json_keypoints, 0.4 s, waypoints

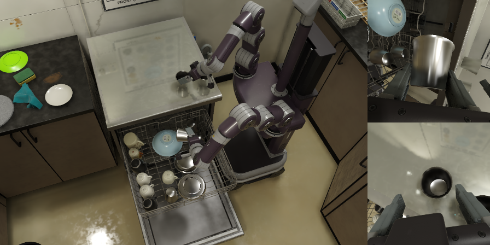R 408 -150 966, 42 -49 -77, -82 -56 -9, 94. L 483 106 827, -4 -87 -49, -3 -49 87, 59. Base. Camera 753 857 2241, -16 -50 -85, -95 31 0
{"right": {"points": [358.3, -91.7, 1058.1, 455.1, -118.3, 971.2, 361.1, -181.9, 960.6]}, "left": {"points": [487.7, 210.6, 886.3, 481.8, 86.8, 861.6, 483.9, 125.8, 792.7]}, "base": [0.0, 0.0, 0.000]}

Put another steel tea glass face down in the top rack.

{"right": {"points": [364.1, -89.7, 1057.6, 450.5, -125.4, 963.1, 351.8, -182.6, 963.4]}, "left": {"points": [472.6, 207.5, 865.7, 464.6, 91.0, 821.1, 438.8, 132.4, 771.7]}, "base": [0.0, 0.2, 0.000]}
